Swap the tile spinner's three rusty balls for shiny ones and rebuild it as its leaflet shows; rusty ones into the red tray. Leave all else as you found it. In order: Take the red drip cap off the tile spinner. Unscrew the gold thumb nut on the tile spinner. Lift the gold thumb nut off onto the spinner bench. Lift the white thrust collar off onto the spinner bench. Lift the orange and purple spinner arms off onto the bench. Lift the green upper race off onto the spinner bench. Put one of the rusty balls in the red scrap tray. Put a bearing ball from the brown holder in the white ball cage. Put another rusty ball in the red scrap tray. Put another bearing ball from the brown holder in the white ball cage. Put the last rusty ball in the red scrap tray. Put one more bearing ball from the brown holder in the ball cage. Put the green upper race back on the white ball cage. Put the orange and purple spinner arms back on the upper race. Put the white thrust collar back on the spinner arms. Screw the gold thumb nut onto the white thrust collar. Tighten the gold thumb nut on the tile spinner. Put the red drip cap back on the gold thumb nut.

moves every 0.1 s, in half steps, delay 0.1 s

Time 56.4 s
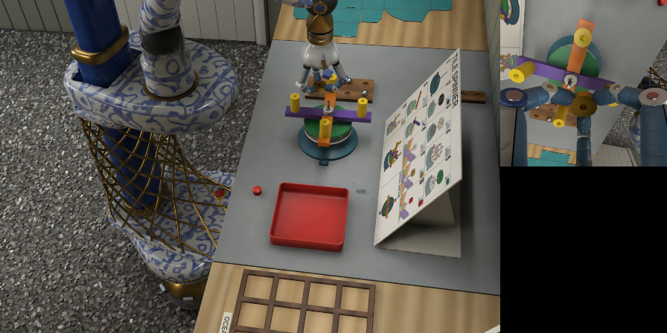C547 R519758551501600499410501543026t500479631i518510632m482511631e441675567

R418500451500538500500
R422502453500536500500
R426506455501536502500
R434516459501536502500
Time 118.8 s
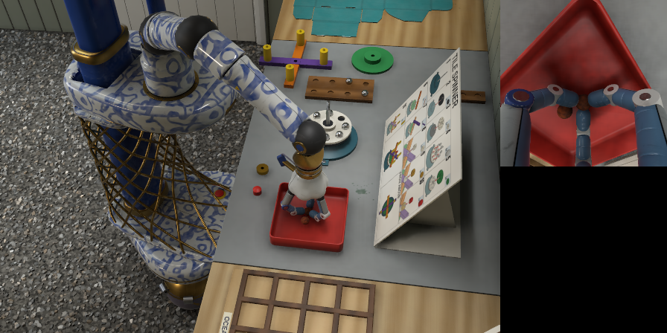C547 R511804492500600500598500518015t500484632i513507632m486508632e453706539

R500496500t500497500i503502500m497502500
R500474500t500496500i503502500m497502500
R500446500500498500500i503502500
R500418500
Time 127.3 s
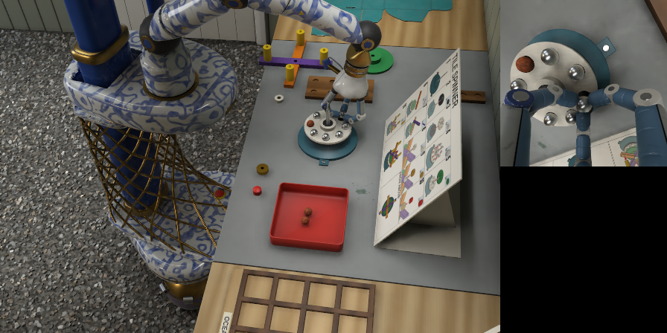C547 R537793563481598496596519518015t500485632i514507632m486507632e476695569

R498502501
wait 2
Rt500504498i495497497m505497497
Rt500501499i498499499m502499499
Rt500499500i501500500m499500500
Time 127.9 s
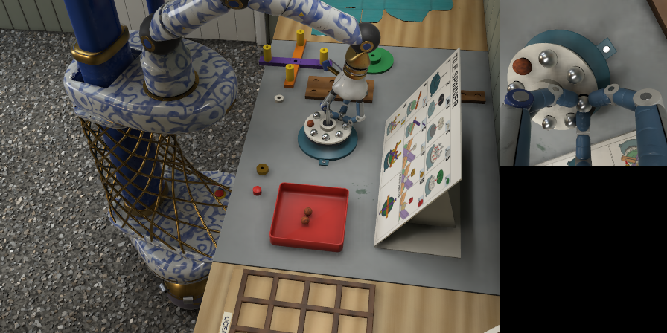C547 R537794563481598496596519518015t500484632i514507632m486507632e476695569

R502500499500498500500t500499500i501501500m499501500
Rt500498500i502501500m499501500
R500494500502498499500t500498500m498501500
R503472500t500496500i503502500m497502500
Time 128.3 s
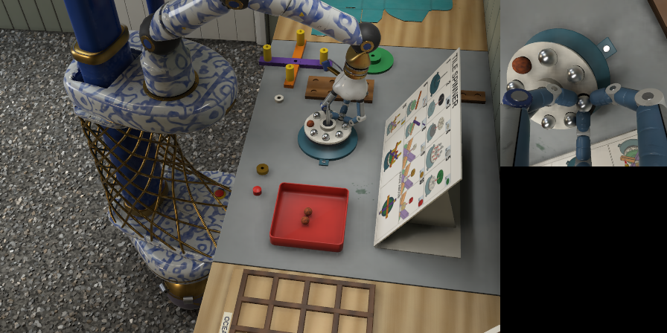C547 R537794563481598496596519519019t500483632i515508632m485508632e476696569

R508446501499500496500
R515420504499498491500
R514402502497492490500m499501500e468464511
R498400501498488487500
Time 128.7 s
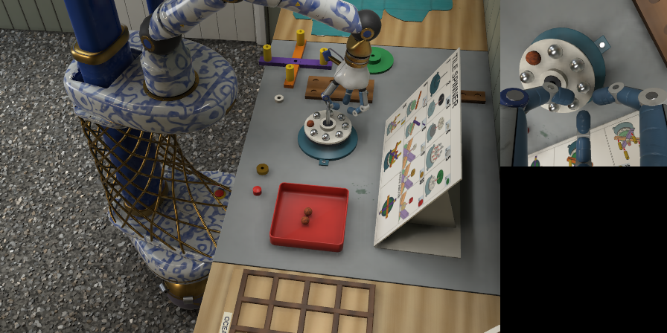C547 R539783563485599496597516520025t500479632i518510632m482510632e472691571

R473408500499486486500
R437432498498486484500
R408466495497488485500
R395502492498488487500
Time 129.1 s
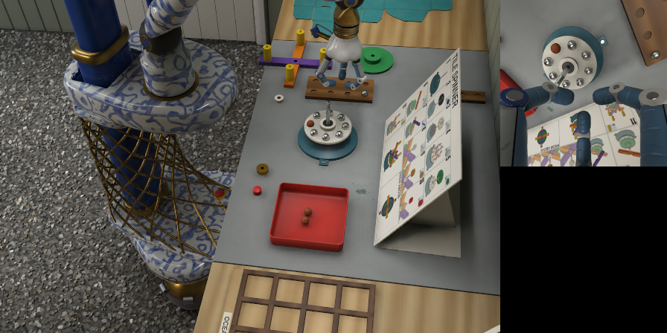C547 R533764563497600493595505530026t500479632i518510632m482511633e457678575

R403530491498488487500
R437564488498488487500
R472586488496488488500
R495584489497490490500
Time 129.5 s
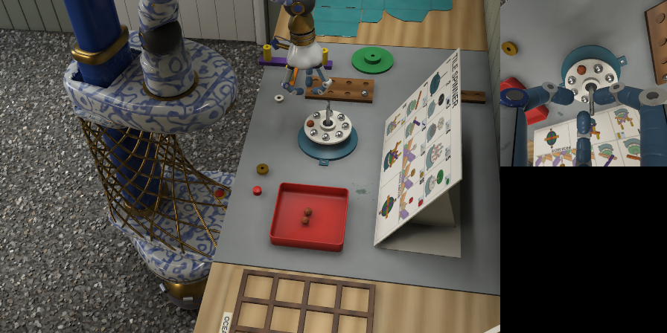C547 R515770561510599490592495539026t500479632i518510632m482511632e440668583

R504566492499494491500
R505536496499496496500
hold
R500500500
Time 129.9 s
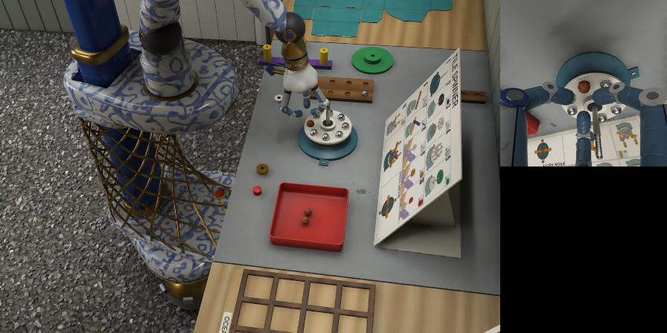C547 R515785559516598490589490544026t500479632i518510632m482511632e443671579

hold
hold
hold
R503516498t500501500i498499499m502499499
R506532495t500504499i495498498m504497498
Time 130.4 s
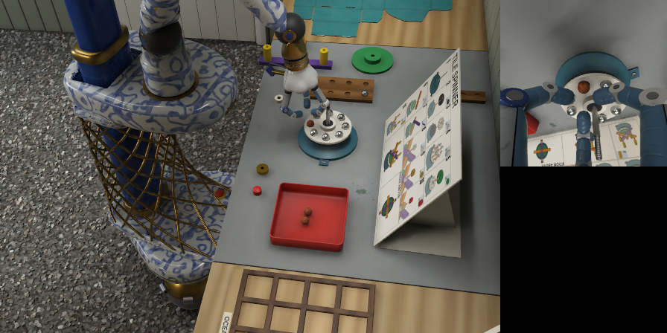C547 R515785559516598490589490544026t500479632i518510632m482511632e443671579

R507538493t500501500i499499500m501499500
R506534495500498500500t500503499i497498498m503498498
R504526495t500499501i501501501m499501501
R503518498i501501501
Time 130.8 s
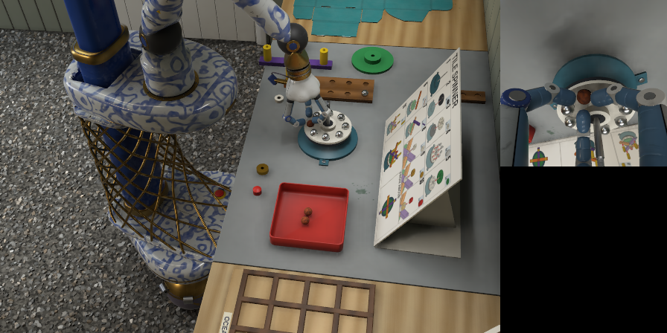C547 R516792558516598490589490544021t500481632i516509631m484509631e448674575

Rt500499501
R500502500
hold
Ri501501501
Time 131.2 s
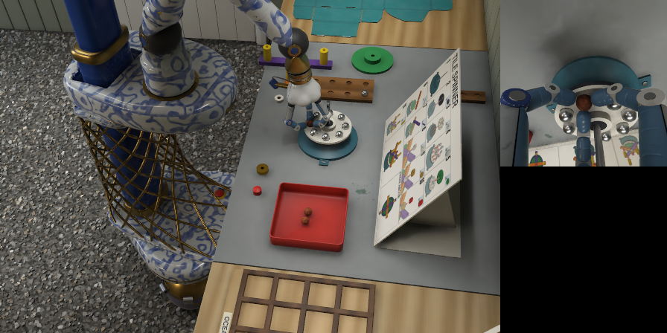C547 R516794558516598490589490545021t500481632i516509632m484509632e450675574

Rt500499501i502501501m499501501
hold
Rt500504501i497498501m503498501
hold
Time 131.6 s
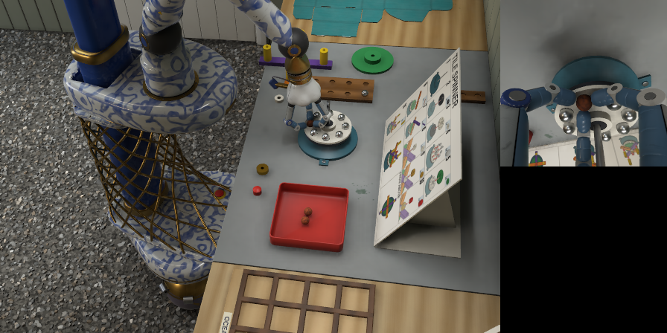C547 R516794558516598490589490545022t500481632i516510632m484509632e450675574

Rt500504500m504498500
Rm501500499
Rt500501499i498499499m503498498
Rt500503498i495497497m506497496
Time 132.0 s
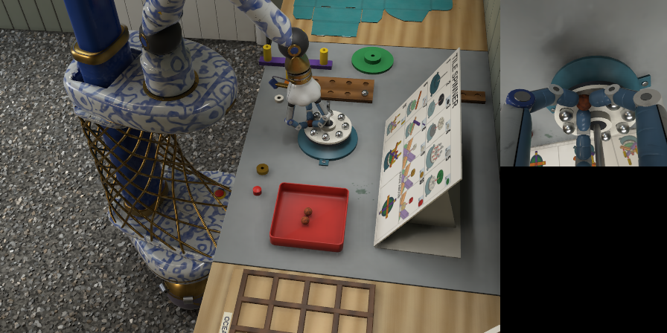C547 R516794558516598490589490545016t500485633i514508632m486508633e450675574

Rt500504497i493496495m508496495
Ri494496496
hold
hold
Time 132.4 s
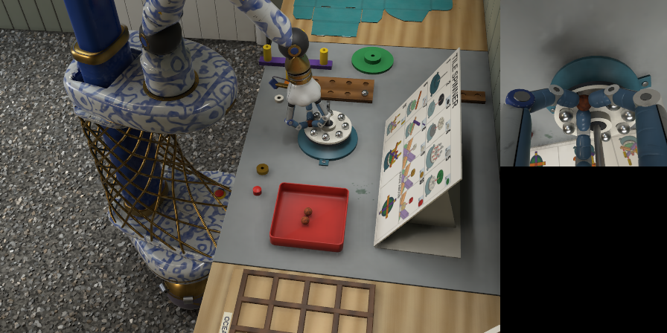C547 R516794558516598490589490545014t500485632i513508632m487508632e450675574

Rm506496496
hold
hold
hold
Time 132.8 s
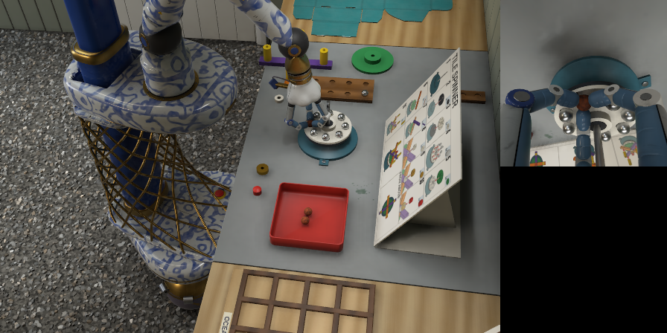C547 R516794558516598490589490545014t500485632i513508632m487507632e450675574

hold
hold
hold
hold
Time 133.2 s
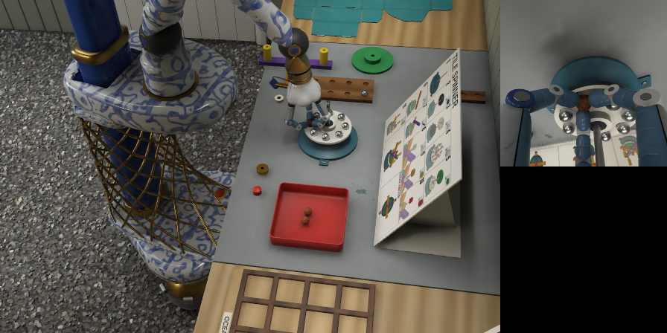C547 R516794558516598490589490545014t500485632i513508632m487507632e450675574

hold
R500484500
R500464500
R499438498t500505497i493496495m507496495
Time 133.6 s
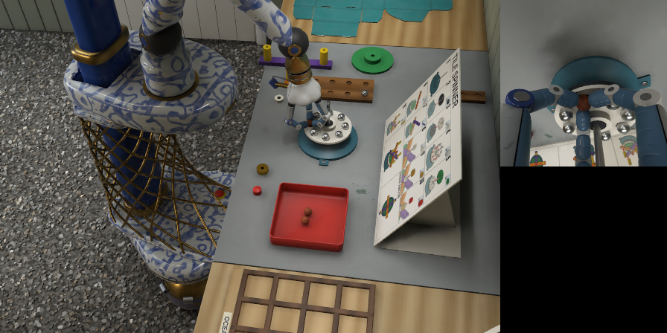C547 R517793558516598490589490545014t500485632i513508632m487507632e449674574

R502418499t500503498i495497497m505498497
R498404501m506497497
R495400496501500502500t500504497i494496496m506497496
R493414470502500503500t500505497i493496495m507496495
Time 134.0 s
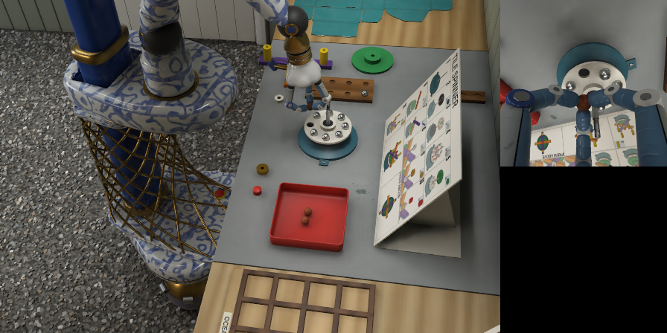C547 R516776558516598489589490545014t500485632i513508632m487507632e440669581

R496436439504500505500
R500466414505500506500
R502490400e514524433
R503500392501500504500
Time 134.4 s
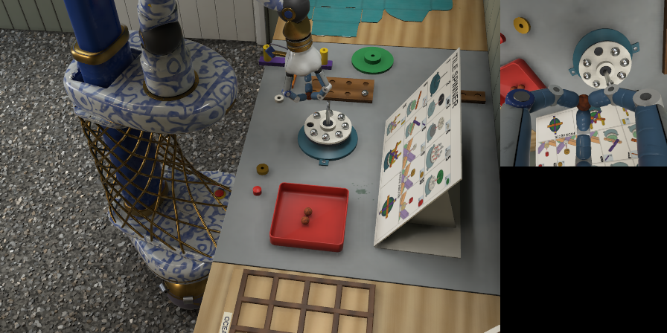C547 R515762547513599492589492544014t500485632i513507632m487507632e437669580

R503500392501500504500
R503500394502500503500
R503502392502500503500
R503502392501500504500
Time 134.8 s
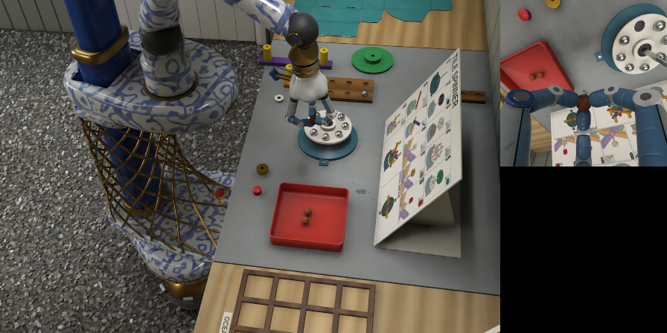C547 R516762524510599494589494544014t500485632i513507632m487507632e441676565

R504502393501500504500
R504510396501500504500
R504524399501500504500
R505546410501500504500
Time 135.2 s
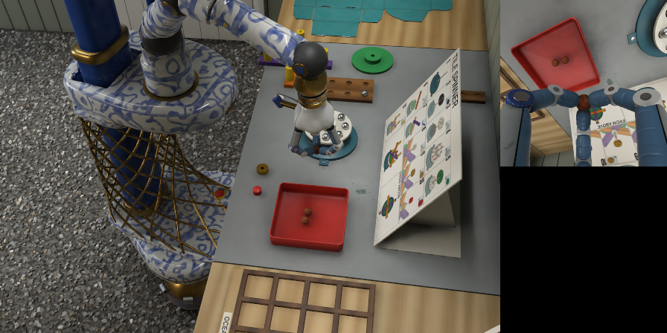C547 R516763500506600496589496544014t500485632i513507632m487507632e448689551

R505568428501500504500
R505588452501500504500
R503598473501500504500
R502602489
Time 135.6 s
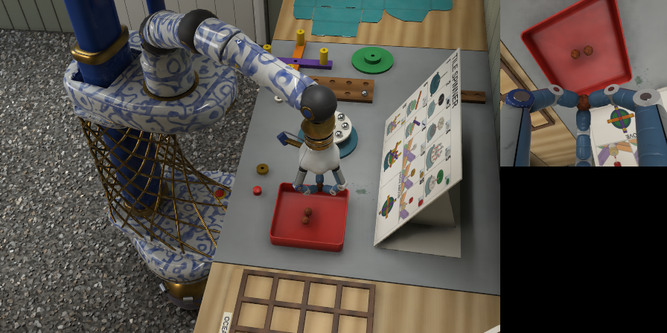C547 R517777484503600499590498544014t500485632i513507632m487507632e456706540

R503600498501500502500
R501580502
R501556502
R500536500500500500500
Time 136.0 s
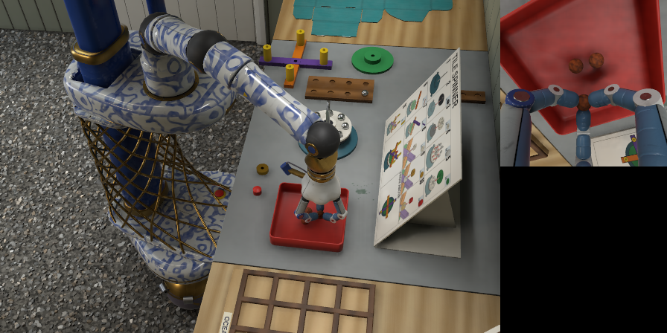C547 R517798483500600500590500544014t500485632i513507632m487507632e458715537

R500526500t500504498i493497496m505496497
R502514499t500503499i495498497m504497498
R500504500
Rt500503498
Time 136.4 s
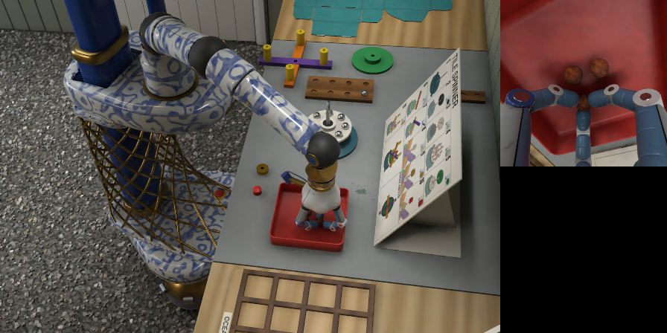C547 R517804483500600500590500544014t500485632i513508632m486507632e459718536

Ri495497497
Rt500502499i496498498m504498498
Rt500501499i499499499m501499499
R500500500500502500500t500499500i501500500m499500500
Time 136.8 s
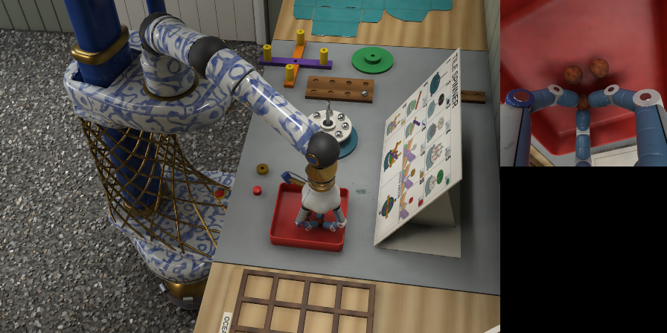C547 R517804483500600500590500544014t500485632i513508632m486507633e459718536

Ri501501500m499501500
R500500500500502500500t500498500i502501500m498501500
Rt500497500i503502500m498502500
R500496500t500496500i503502500m497502500
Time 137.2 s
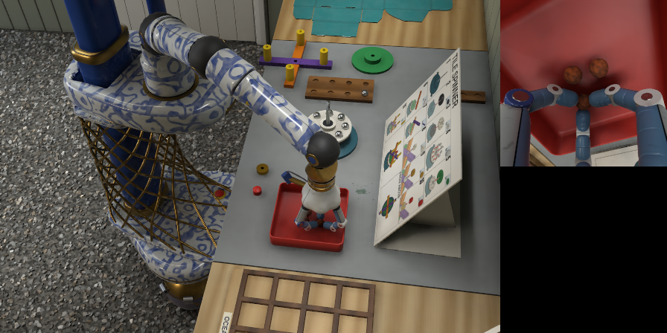C547 R517804483500600500590500543017t500484632i514508632m485508633e459718536

R500472500
R500442500500498500500t500498500i502501500e491480504
R499414498i501501501m499501500
R500398500i501500501
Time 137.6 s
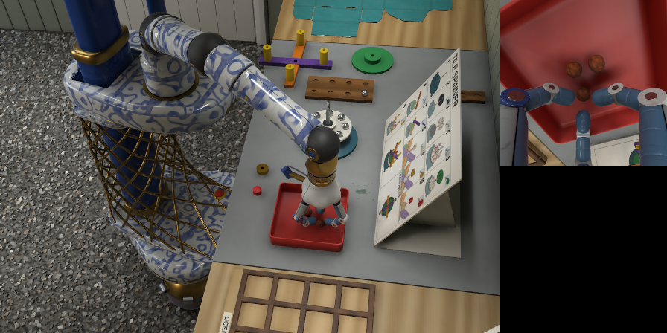C547 R517798483500600500590500543024t500480632i517510632m482510633e458715536

R504390509
R508394521
R516408543
R524426567
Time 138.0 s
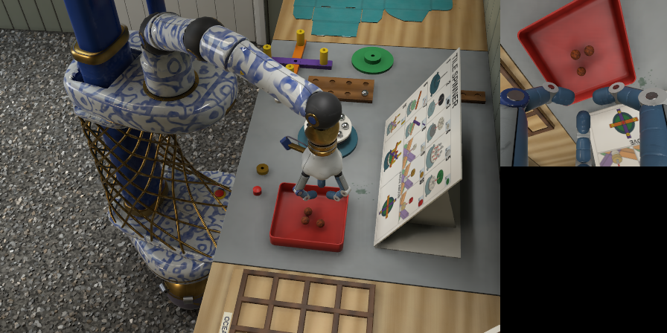C547 R518775485501600500590499544026t500479632i518510633m482510633e458707541

R530450587
R536472598
R536490602
R535498603
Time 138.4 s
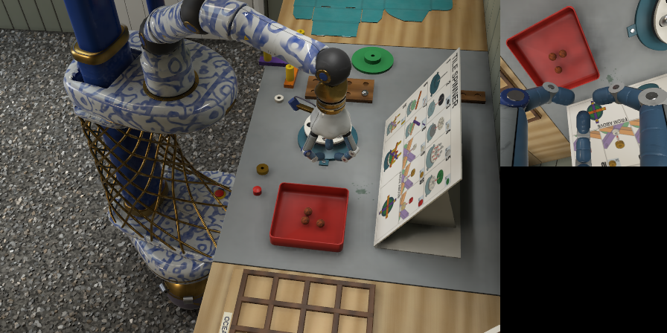C547 R524763503501600500590500544026t500479632i518510633m482510633e457695550

R535500603e504472536
R538500604e507478534
R538500604e513480535
R536500602e516484536
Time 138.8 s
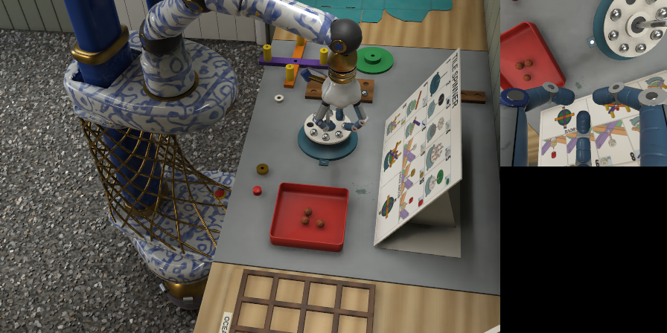C547 R532763526500600500590500544026t500479632i518510633m482510633e458688559

R538500604500500500500e519488536
R538498604
R538500604
R536500602
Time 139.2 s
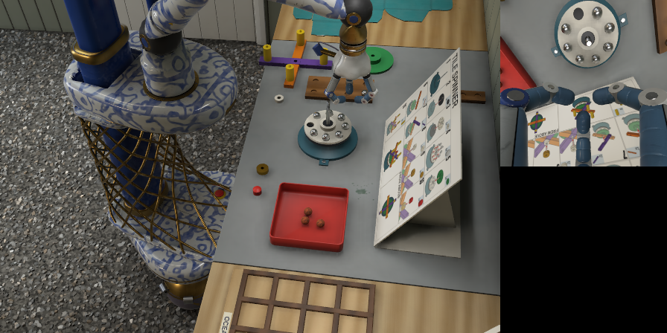C547 R540763549500600499590500544026t500479632i518510633m482510633e462685567

R536500602
R536502602
R536514602
R536528598
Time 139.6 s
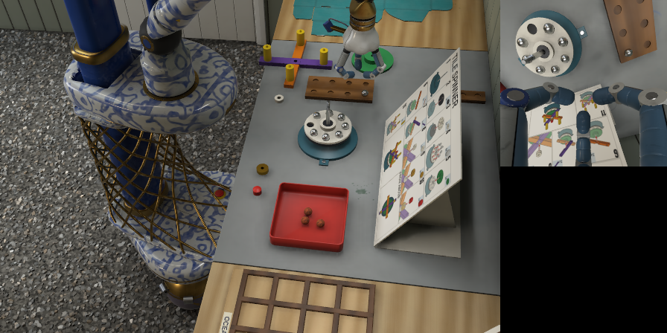C547 R548763572500600500590500544026t500479632i518510633m482510633e468685575

R532550585
R527570572
R517588552
R509598530
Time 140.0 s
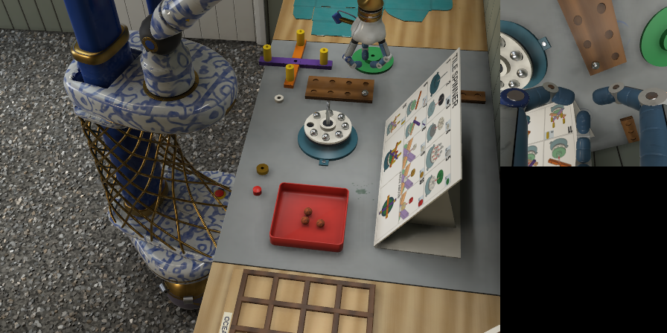C547 R555773591499600500590501544026t500479632i518510633m482510633e477690582

R505588514e526532491
R501570504
R499538498
hold
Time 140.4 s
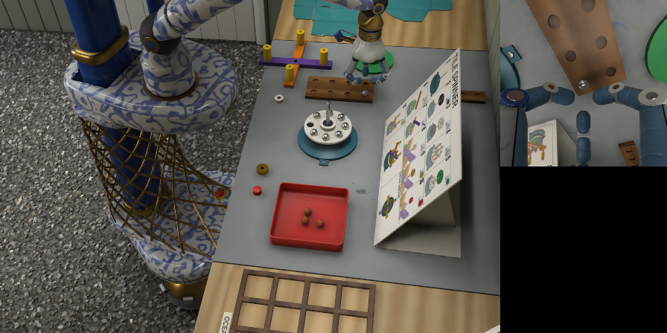C547 R557792596499600500590501544026t500479632i518510633m482510633e483697581

R500500500
hold
R502502499
R500516497
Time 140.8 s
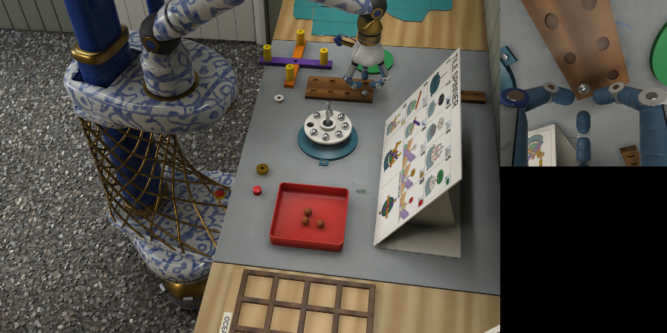C547 R557794596500600500590500544026t500479632i518510633m482510633e484698581

R499530498
R500536500
R500536500
R499530498
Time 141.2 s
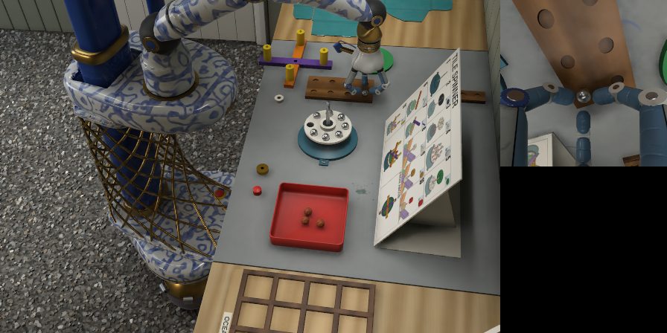C547 R557800596500600500590500544026t500479632i518510633m482510633e485700581

R499518498
R500508500
hold
hold
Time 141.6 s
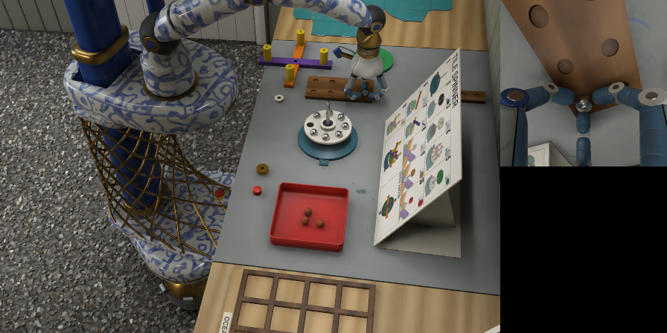C547 R557804596500600500590500544025t500479632i518510633m482510633e487702581

Rt500503500i497499500m503499500
Rt500505500i495498500m505498500
hold
Rt500504500i496497500m504497500
Rt500499500i499499499m501499499
Rt500501498i497498497m504498497
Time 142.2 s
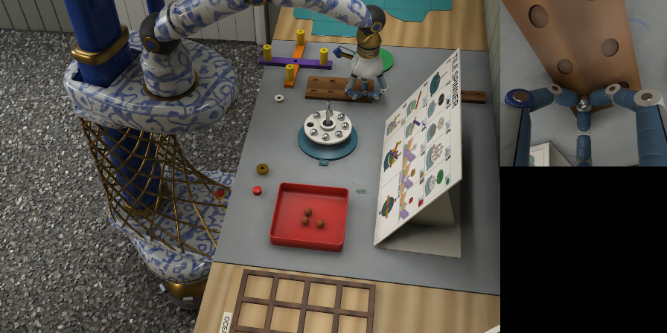C547 R557804596500600500590500544017t500484633i514508633m485509633e487702581

Rt500503497i494497495m506496495
Rt500505497i493496495m507496495
hold
Ri494497497
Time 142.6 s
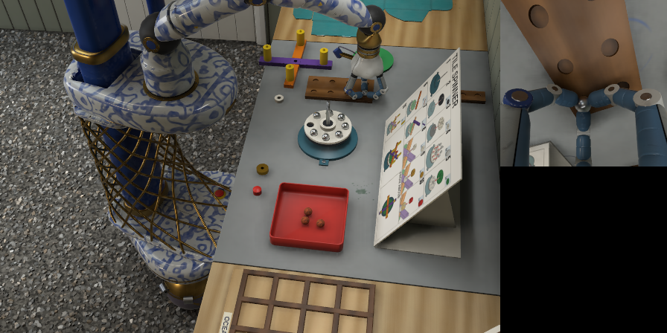C547 R557804596500600500590500544016t500484632i513507632m486508632e487702581

hold
hold
R500484500i493496496
R500464500
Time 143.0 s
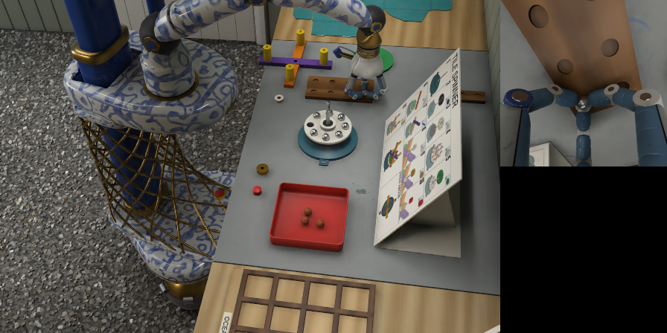C547 R557804596500600500590500544015t500484632i513507632m486508632e487702581

R499438498m507496496
R499418498t500505497
R500406500500500500500
R500400500
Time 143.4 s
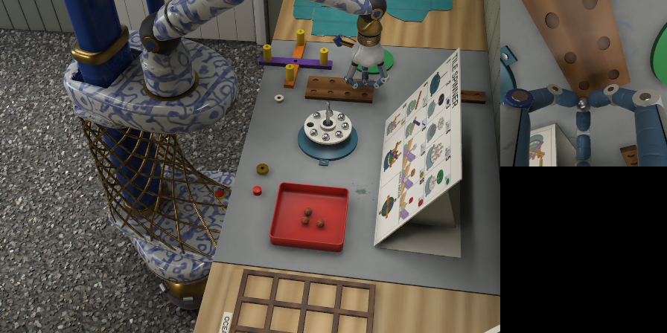C547 R556791595500600500590500544015t500484632i513507632m486507632e483696582

R490398493499500498500
R477404482496500495500
R453426465496500495500
R433450452495502496500
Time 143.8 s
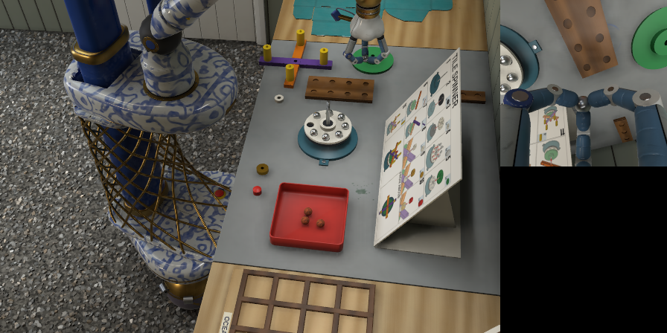C547 R554770594503600499590498544015t500484632i513507632m487507632e474687583

R421472441495502496500
R417490439498500497500e417456494
R414498439498500497500e420462498
R413500437498502497500
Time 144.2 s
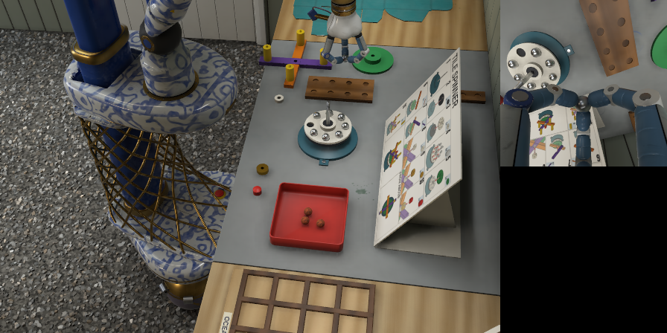C547 R538762582507600496590495544015t500484632i513507632m486507632e456675582

R416502438496502498500
R418510438496500498500
R432534443498500497500
R449560450496502495500
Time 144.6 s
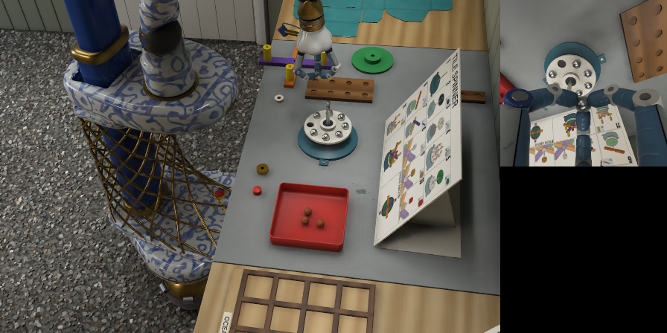C547 R520764568511599493590493543015t500484632i513507632m487507632e440668587

R479582464495502496500
R500594480495500496500
R512588489498500497500
R513572493498500497500
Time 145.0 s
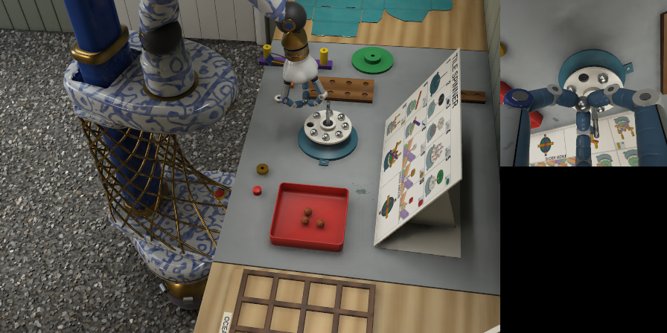C547 R514780560514599490590491543015t500484632i513507632m487507632e442670582

R508548497
R504528499
R503518498
R503516498
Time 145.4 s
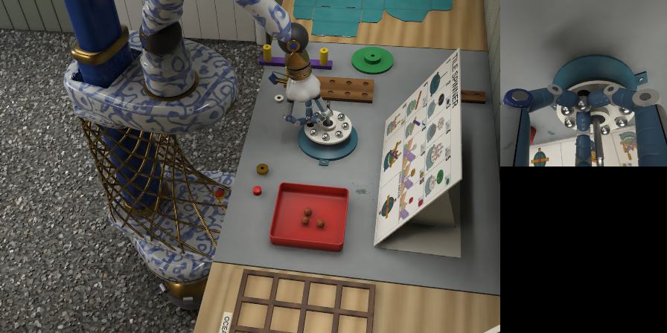C547 R516792559515598489590491543015t500484632i513507632m487507632e449674577

R503510498
R502502499
hold
hold
Rt500504498i495497497m505497497
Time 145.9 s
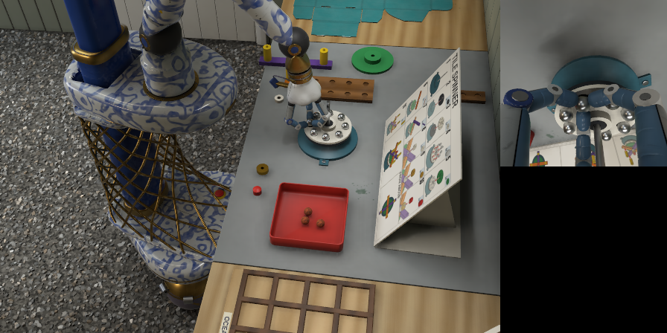C547 R516794558515598489590491543015t500484632i513507632m487507632e450675576

Rt500501499i498499499m502499499
R500500500500498500500t500499500i501500500m499500500
Rt500499500i501501500m499501500
Rt500498500i502501500m498501500
R500496500t500498500i502501500
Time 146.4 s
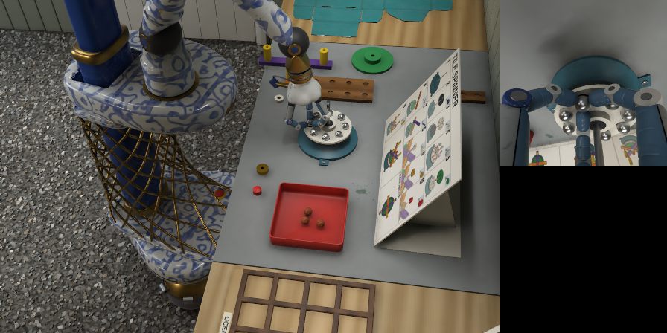C547 R516794558515598489590491544018t500483632i514508632m485508632e450675576

R497478502t500497500i503502500m498501500
R492454503i503502500m497502500
R487430507
R487416509500502500500
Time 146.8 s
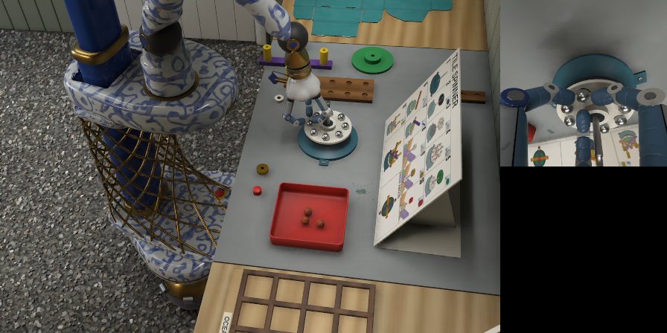C547 R516789559516598489590491544024t500480632i517510632m483509632e447672578

R489424508
R492444506
R495470504
hold
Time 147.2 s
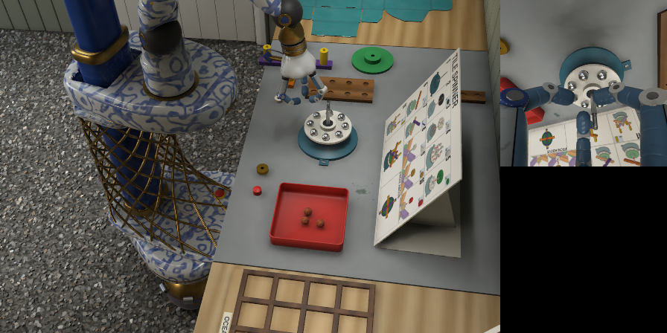C547 R513773561516598489590490543026t500479632i518510632m481511632e437667587

hold
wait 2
Rt500499501i501501501
Rt500492506i507504506m494504506
Rt500478513i523513515m478513515
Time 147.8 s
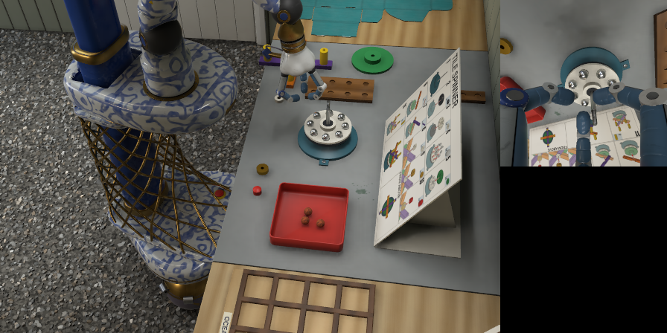C547 R513772561516598489590491543026t500479632i518510632m481511632e437667588

Rt500459515i537522515m463522515
Rt500453509i543525508m457525508
Rt500463502i532519500m468519500
Rt500479497i517510497
